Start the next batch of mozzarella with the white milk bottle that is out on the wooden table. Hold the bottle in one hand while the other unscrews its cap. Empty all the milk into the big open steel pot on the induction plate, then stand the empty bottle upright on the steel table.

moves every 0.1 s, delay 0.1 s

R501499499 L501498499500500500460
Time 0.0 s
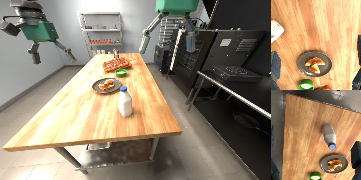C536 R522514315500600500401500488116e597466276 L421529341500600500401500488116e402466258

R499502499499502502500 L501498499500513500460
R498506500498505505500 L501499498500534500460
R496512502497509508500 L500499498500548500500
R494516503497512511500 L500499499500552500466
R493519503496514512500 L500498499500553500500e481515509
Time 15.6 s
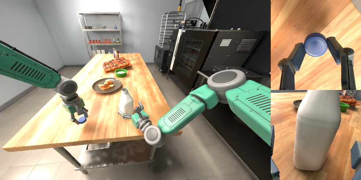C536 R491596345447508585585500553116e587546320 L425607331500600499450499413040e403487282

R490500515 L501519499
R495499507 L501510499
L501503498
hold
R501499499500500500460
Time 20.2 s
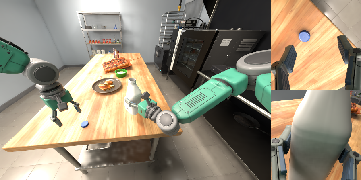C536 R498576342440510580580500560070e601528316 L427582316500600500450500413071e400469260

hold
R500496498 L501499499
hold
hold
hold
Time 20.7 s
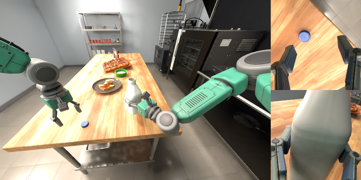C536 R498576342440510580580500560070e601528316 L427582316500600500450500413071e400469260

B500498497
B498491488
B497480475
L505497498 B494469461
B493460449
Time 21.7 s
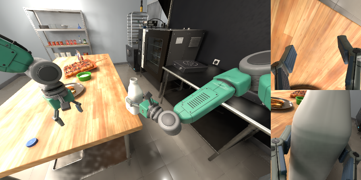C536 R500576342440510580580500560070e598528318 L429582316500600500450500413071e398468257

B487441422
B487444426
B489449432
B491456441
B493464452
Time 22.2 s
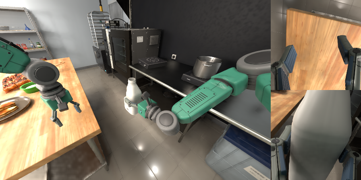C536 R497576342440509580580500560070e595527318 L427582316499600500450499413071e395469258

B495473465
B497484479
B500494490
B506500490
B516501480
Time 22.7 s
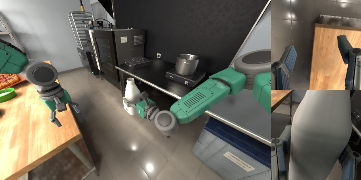C536 R495576342440510579580500560070e596527316 L425582316499600500450500413071e396469260

B526501466
B536500454
B544500443
B551500434
B556500426
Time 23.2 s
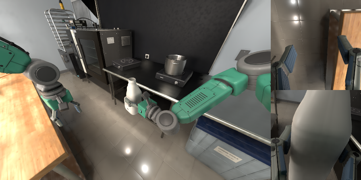C536 R498576343440510580580500560070e602528316 L427582317500600500450500413071e401469261

B559500422
B560501420
B560501420
B558501422
B555500427
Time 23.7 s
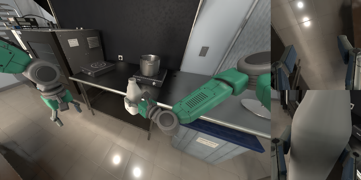C536 R498576342440510580580500560070e600528315 L427582316500600500450500413071e400469255

B549501434
B542501444
B533501456
B524501468
B513501482
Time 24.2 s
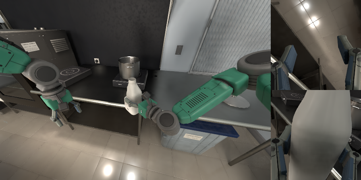C536 R498576342440510580580500560070e601527315 L427582316500600500450500413071e400469259

hold
hold
hold
hold
hold
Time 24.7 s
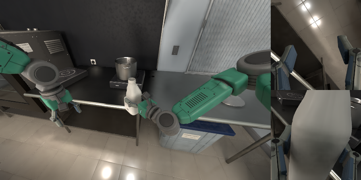C536 R498576342440510580580500560070e601528316 L427582316500600500450500413071e400469261

hold
hold
hold
B502501499
B510502497
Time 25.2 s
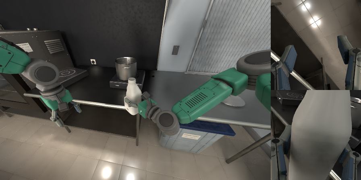C536 R498576342440510580580500560070e601528316 L427582316500600500450500413071e400469260

B523505494
B536508491
B547511488
B556513485
B563514483
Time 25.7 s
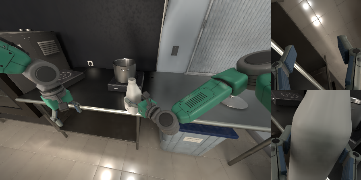C536 R498576343440510580580500560070e600528316 L427582317500600500450500413071e399469261

B566514482
B566514483
B565513483
B560512484
B552511486
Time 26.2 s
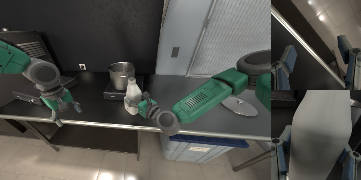C536 R498576342440510580580500560070e601528316 L427582316500600500450500413071e400469260

B541509489
B530507492
B517504495
B507504497
B502510495
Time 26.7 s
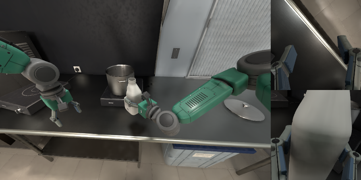C536 R498576342440510580580500560070e602527315 L427582315500600500450500413071e401469259

B504522491
B508536485
B512548480
B515557475
B517563472
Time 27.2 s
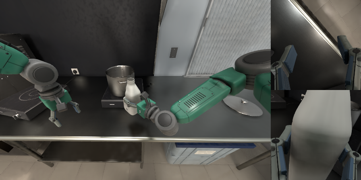C536 R495576342440510580580501560070e598527316 L425582316499600500450500413071e397469258

B517565471
B517565471
B517562472
B516558473
B514551477
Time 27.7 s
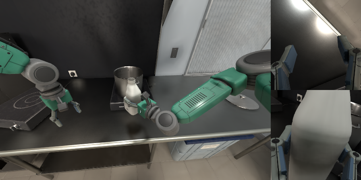C536 R498576342440510580580500560070e603528317 L427582316500600500450500413071e403469259

B511542481
B508531486
B505518492
hold
hold
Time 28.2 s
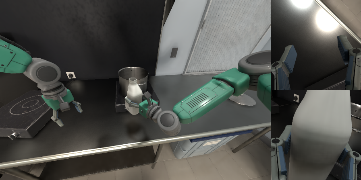C536 R500576342440510580580500560070e605528316 L429583316501600500450500413071e404469261

hold
hold
hold
hold
hold
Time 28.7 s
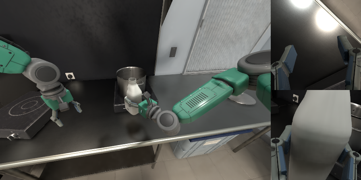C536 R498576342440510580580500560070e601528316 L427582316500600500450500413071e400469260

hold
hold
hold
R508494502 B500500500
R516490506
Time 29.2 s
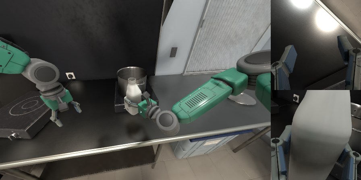C536 R498576342440510580580500560070e601528316 L427582316500600500450500413071e400469260

R529483512501502500500
R537479518501503500500
R542476524501503501500
R541477527500503501500
R539478529501503500500
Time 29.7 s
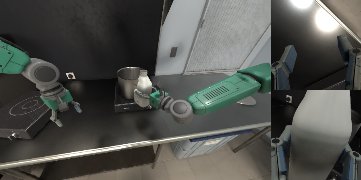C536 R514568351443509581582500557070e617522308 L427582316500600500450500413071e400469260

R536478531501503500500
R533479533501503500500
R531479535501504499500
R529481538503504496500
R526481540506503493500e503491494
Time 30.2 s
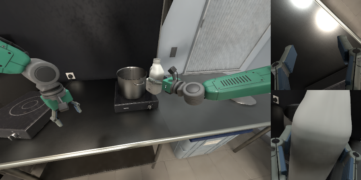C536 R530560367447510584584499554070e631519296 L427582316500600500450500413071e399469260

R523483541507503491500e495489500
R520483543507504490500e491489504
R516485545507504488500e485490509 L498499498
R513486546508504487500
R509488547509504486500
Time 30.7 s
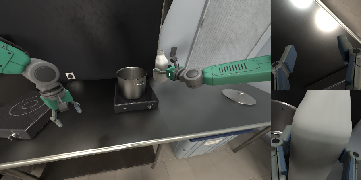C536 R543553392454509588585478547070e629513295 L427582316500600500450500413071e399469260

R504490548509504485500
R499492547509504484500
R494495546509504483500
R489498542509504483500
R485499539509504482500
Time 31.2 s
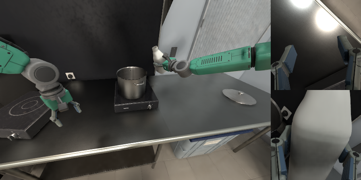C536 R545551415461508592579452538070e615511304 L427582316500600500450500413071e399469260

R480501534509504482500e448505523
R477503529508504483500e447507520
R478503520507503487500e454509516
R483501512505502490500e467510511
R490498504e481507506
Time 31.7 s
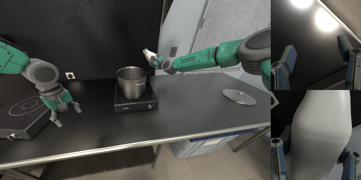C536 R537554433468506595564427526070e593513314 L427582316500600500450500413071e400469259

hold
hold
R499496497501500499500
hold
hold
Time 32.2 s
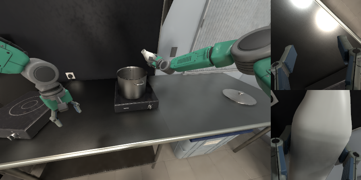C536 R534554435469506595560424524070e589514315 L427582316500600500450500413071e400469259

hold
hold
hold
R499495497
hold
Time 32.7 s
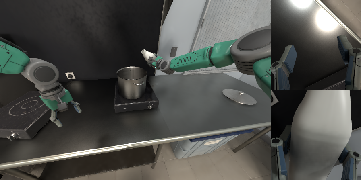C536 R534554435469506595560424524070e588514315 L427582316500600500450500413071e400469259

hold
hold
R500497497503500495500
R501498497505500491500
R501500496506499487500
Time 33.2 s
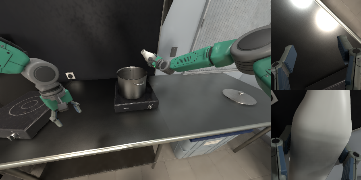C536 R534554434470505595558422523070e588513315 L427582316500600500450500413071e399469259

R502502496506500486500
R501502496506500487500
R500502497505500488500
R500501497504500490500
R500500498504500492500
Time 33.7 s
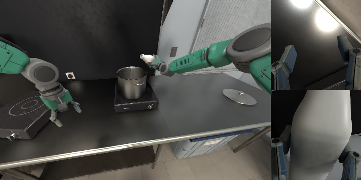C536 R535557434470504595538409515070e585513315 L427582316500600500450500413071e399469259

R500500498503500494500
R500500498503500495500
R499499497503500495500
R499499497503500495500
R499499497502500495500
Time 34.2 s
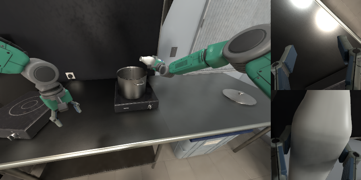C536 R535559434470502595530405512070e584513316 L427582316500600500450500413071e400469259

R500498498502500496500
R500497498502500496500
R500497497502500496500
R499496497503500496500
R499495497503500496500
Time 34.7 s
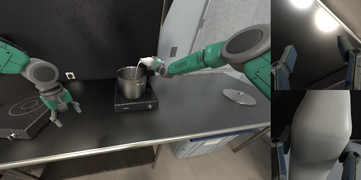C536 R535560434470502595522403509070e582513316 L427582316500600500450500413071e400469259

R499495498502500495500
R499495498502500495500
R499495497502500496500
R499495497503500496500
R499495497502500496500
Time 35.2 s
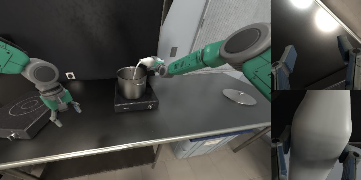C536 R535560434470502595515401506070e581512316 L427582316500600500450500413071e400469259

R499496498502500496500
R500496498502500497500
R500496498502500497500
R499496497502500497500
R499495497502500497500
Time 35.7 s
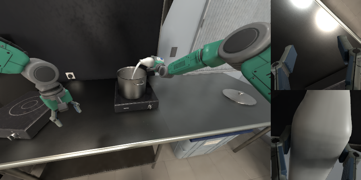C536 R535559434470501595509400504070e580512316 L427582316500600500450500413071e400469259

R499495497
R499494498501500498500
R499495498501500497500
R499495498502500497500
R499495497502500498500
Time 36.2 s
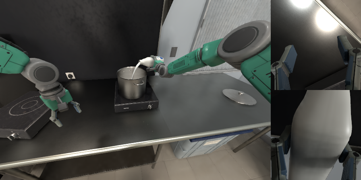C536 R534559434470501595505400502070e579511316 L427582316500600500450500413071e400469260

R499495497502500498500
R499494497501500498500
R499495498501500498500
R500495498501500498500
R500496498502500497500
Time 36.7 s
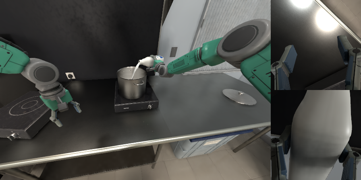C536 R534558434470500595502400501070e578510315 L427582316500600500450500413071e400469260

R500495497
R499495497501500498500
R499495498501500498500
R499495498501500497500
hold
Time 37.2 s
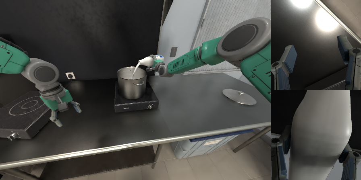C536 R534557434470500595498400499070e577510315 L427582316500600500450500413071e400469260

R499495497502500498500
R499496497502500498500
R499495498502500498500
R499495498501500498500
R499495498501500498500
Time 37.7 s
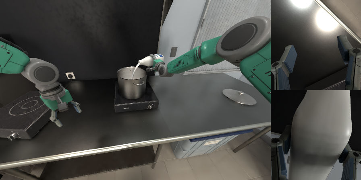C536 R533556433470499595494400497070e576509315 L427582316500600500450500413071e400469260

R499496497501500497500
R499496497
R500495498501500498500
R500495498501500498500
R500495498502500498500
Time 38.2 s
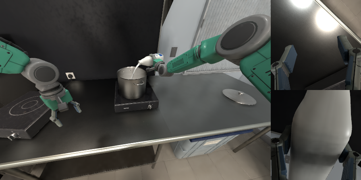C536 R533555433470499595490401496070e576508315 L427582316500600500450500413071e400469260

R499496497502500498500
R499496498501500498500
R499496498501500498500
R499495498501500498500
R499495497501500498500
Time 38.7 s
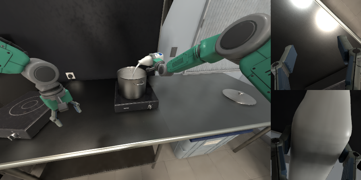C536 R533555433470498595486401494070e575507315 L427582316500600500450500413071e400469260

R499495497501500497500
R499496497
R499497498
hold
hold
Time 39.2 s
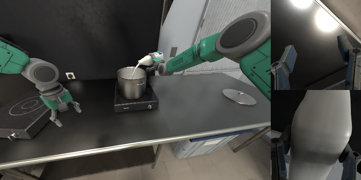C536 R532554433470499595483402493070e574506314 L427582316500600500450500413071e400469260

hold
hold
R500498498501501499500
R500498499501501498500
R499497498501501498500
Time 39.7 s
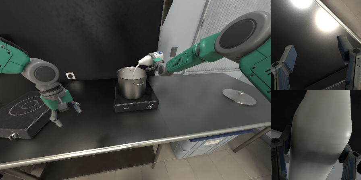C536 R532554433471498596482402493070e573506314 L427582316500600500450500413071e400469260

R499496498501501498500
R499495497502500498500
R499495498502500497500
R499495498502500497500
R498495498501500497500
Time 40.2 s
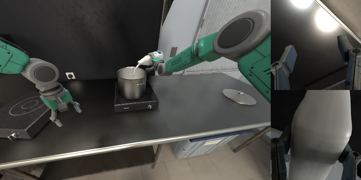C536 R532553433471498596478403491070e572506314 L427582316500600500450500413071e400469260

R498495497501500496500e492500500
R498494497502500496500e490501501
R498494497502500496500
R498494497502500495500
R497494497502500495500
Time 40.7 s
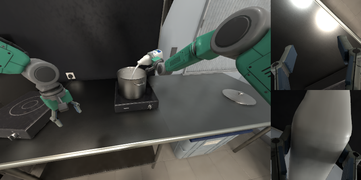C536 R531552432471497596471405488070e569504313 L427582316500600500450500413071e400469260

R496493497503500494500
R495492496504500492500
R494491496504500490500
R492489495505500488500
R490487494506500487500
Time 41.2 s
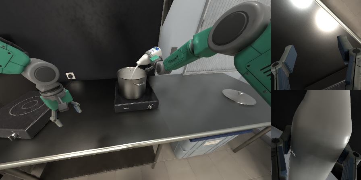C536 R528549431470496595458411483070e565502312 L427582316500600500450500413071e400469260

R488487493506500485500
R487487493507501484500
R487488493507500483500
R488489493507500484500
R490490494506500486500
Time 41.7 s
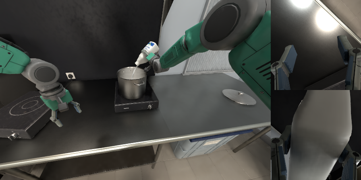C536 R522543429469493595435429474070e556498309 L427582316500600500450500413071e400469260

R491492495505500488500
R495495497503500493500
hold
hold
R502499498500500500500
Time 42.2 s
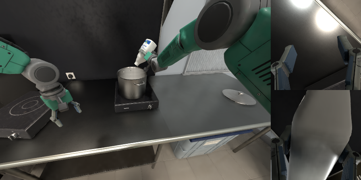C536 R518541428468492594426440470070e551497307 L427582316500600500450500413071e400469260

hold
hold
hold
hold
hold
